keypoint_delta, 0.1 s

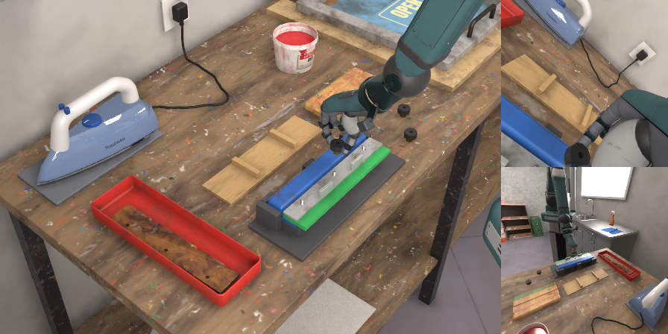R 158 840 984, 0 100 0, -69 0 72, 11, tips 15 29 124, 15 66 125, 7 45 63. Base. Camera 955, -1 67 74, 100 1 0

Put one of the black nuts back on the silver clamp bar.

R461501444494500510506500490t500510497i502490497m500500500 B500500500
